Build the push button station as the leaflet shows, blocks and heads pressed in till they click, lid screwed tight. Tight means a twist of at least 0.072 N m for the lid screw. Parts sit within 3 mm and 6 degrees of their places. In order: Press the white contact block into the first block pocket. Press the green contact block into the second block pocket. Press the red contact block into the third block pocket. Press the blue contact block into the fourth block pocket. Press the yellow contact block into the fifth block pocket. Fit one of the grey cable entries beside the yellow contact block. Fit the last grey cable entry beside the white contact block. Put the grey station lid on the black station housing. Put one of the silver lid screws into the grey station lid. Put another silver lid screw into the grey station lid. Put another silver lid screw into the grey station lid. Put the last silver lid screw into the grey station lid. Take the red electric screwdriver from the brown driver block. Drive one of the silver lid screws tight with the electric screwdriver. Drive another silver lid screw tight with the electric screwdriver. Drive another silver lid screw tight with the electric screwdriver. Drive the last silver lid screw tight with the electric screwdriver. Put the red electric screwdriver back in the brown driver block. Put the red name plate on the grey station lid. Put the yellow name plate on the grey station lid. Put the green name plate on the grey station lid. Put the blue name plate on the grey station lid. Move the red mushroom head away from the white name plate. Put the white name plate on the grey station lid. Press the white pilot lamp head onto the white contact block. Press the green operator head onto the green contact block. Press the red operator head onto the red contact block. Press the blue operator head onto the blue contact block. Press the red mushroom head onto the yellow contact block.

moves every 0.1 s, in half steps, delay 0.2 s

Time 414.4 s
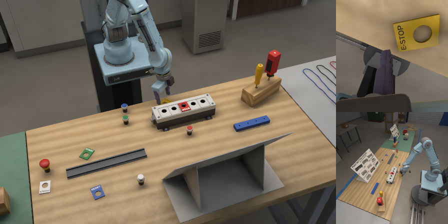C545 R491786566514598491444500417066e449666597

R507524488
R499516492500500500460
R498506496500500500460
R500502497500500500460
R500500500500500500460
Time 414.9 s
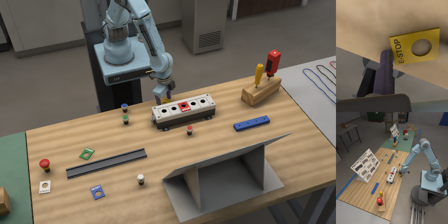C545 R492791563514599491444500417057e452669593

R500500500500500500490
R500500500500500500490
R500496500500500500490
R500476500
R500450497500504500500
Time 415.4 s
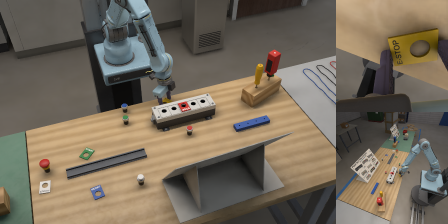C545 R492790563514599491444500417052e452669593

R499420489502516501500e456466534
R500402477504532501500
R499416462508556503500
R499440449510578503500
R499470442509586505500
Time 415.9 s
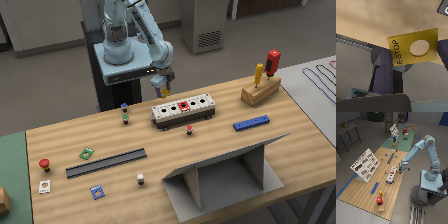C545 R492772559512599490430502429052e444663600

R496488439508590506500
R499500442505588506500
R498502440501590506500
R497500442499588504500
R498500440498590506500
